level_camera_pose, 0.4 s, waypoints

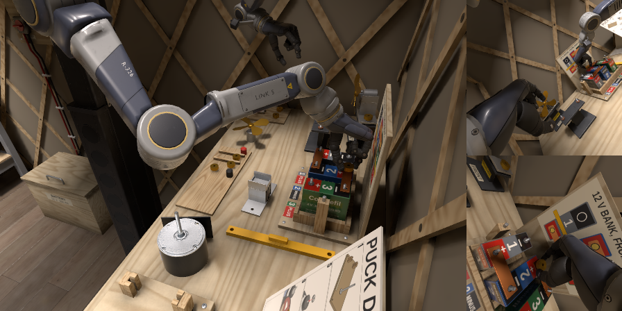R 247 441 575, 4 97 -23, 99 -1 15, 9, tips 15 29 124, 15 64 125, 6 44 64, -10 41 58, -21 41 52. L 167 314 981, 36 85 -37, -59 52 61, 31, tips 15 -15 125, 15 -78 125, 6 -43 74, -10 -41 66, -22 -39 59. Base. Camera 574, -3 57 82, 100 5 0
R562610394504597477599499515009t500500500i500500500m500500500r500500500l500500500 L542578495536585463441552561031t500500500i500500500m500500500r500500500l500500500 B500500500

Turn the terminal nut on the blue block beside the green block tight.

R562610394500600501579500438000t501512496i502487496m500501498 L542578495536586463441551562030t500501500m500499499r500500499l500500499
